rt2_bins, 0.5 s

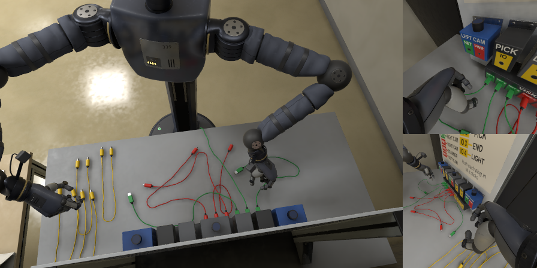R 571 -203 295, -38 28 -88, 60 80 0, 14, tips 17 26 106, 18 68 107, 6 43 74, -10 40 66, -22 40 59. L 433 394 127, 35 -21 -91, -26 -96 12, 14, tips 15 -27 124, 15 -67 125, 6 -44 74, -10 -40 66, -22 -39 59. Base. Camera 681 199 1108, -41 -4 -91, -12 99 1

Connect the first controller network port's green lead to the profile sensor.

0 128 128 128 128 128 128 216 128 128 128 128 128 128 128 128 128 128 128 128 128 128 128 101 137 129 102 141 59 218 128 128 128 128 128 128 128 128 128 129 128 128 128 128 128 128 128 128
